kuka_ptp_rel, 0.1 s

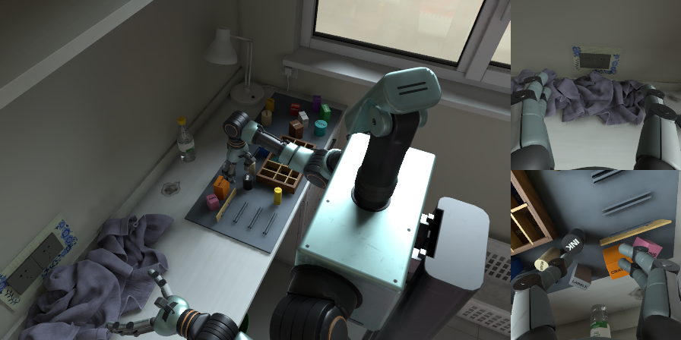R joints 23 19 80 20 -103 -77, 529 -361 120, 0 3 -100, 27 96 3, 64, tips 0 -41 145, 12 40 146, -12 40 146. L joints -29 6 138 -3 -30 98, 481 247 315, 98 0 -19, 0 -100 0, 126, tips 0 75 145, 12 -74 147, -12 -74 147. Torso joints 810. Base. Camera 42 474 1210, 30 -60 -74, -90 -44 -1

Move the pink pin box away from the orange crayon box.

R: PTP_REL {A1 1.26, A2 -2.13, A3 -1.26, A4 -2.40, A5 -0.15, A6 -8.27}
R: GRIP(64.1)
L: PTP_REL {A1 0.01, A2 0.07, A3 -0.02, A4 -0.03, A5 0.00, A6 0.10}
